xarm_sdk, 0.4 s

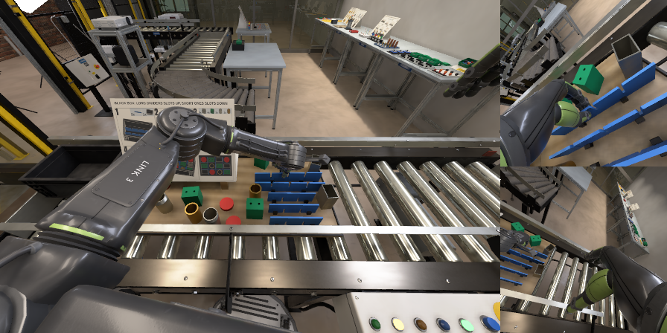R 404 -295 435, 0 0 -100, 100 0 0, 96, tips 15 -12 123, 21 106 124, 4 106 125, -13 107 122, -28 104 102. L 563 -45 41, 0 1 -100, -99 -15 0, 0, tips 15 -40 125, 23 -55 125, 7 -54 126, -10 -43 56, -22 -41 51. Base. Head 10 47. Camera 102 11 561, 67 12 -73, 17 -98 0
right.set_servo_cartesian([403.8, -295.2, 435.2, -179.9, -0.1, 89.9])
right.set_gripper_position(850)
right.move_thumb(14.9, -12.0, 123.1)
right.move_index(21.1, 105.6, 124.2)
right.move_middle(3.9, 106.3, 125.3)
right.move_ring(-12.5, 106.7, 121.6)
right.move_little(-28.1, 104.4, 102.2)
left.set_servo_cartesian([563.3, -45.1, 41.3, -179.7, 0.5, -81.2])
left.set_gripper_position(1)
left.move_thumb(15.3, -39.5, 124.8)
left.move_index(23.5, -55.1, 125.2)
left.move_middle(6.9, -54.3, 126.0)
left.move_ring(-10.1, -42.6, 55.7)
left.move_little(-21.8, -41.4, 50.8)
base.move(0.0, 0.0, 0.0)
head.move(10.0, 46.9)

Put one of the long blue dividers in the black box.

right.set_servo_cartesian([403.8, -295.3, 435.2, -179.9, -0.1, 89.9])
left.set_servo_cartesian([562.8, -43.2, 106.7, -180.2, 0.5, -80.7])
left.set_gripper_position(0)
left.move_thumb(17.0, -54.2, 119.8)
left.move_index(22.7, -49.2, 123.3)
left.move_middle(5.7, -44.4, 121.0)
left.move_ring(-10.1, -43.3, 55.4)
left.move_little(-21.3, -41.4, 50.7)
base.move(-0.1, 0.1, 0.0)
